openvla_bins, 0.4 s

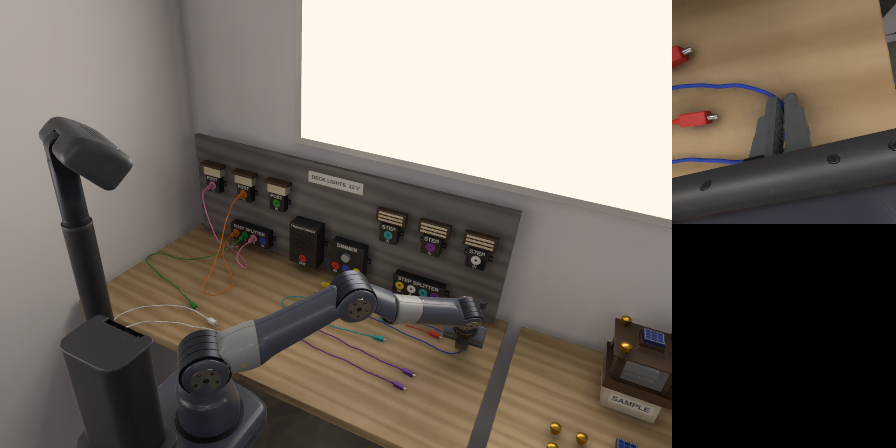R 374 357 1486, 16 57 81, 91 23 -34, 5. Base. Camera 1037, 4 -87 -49

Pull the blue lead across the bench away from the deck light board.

127 123 126 128 128 128 1 128 128 128
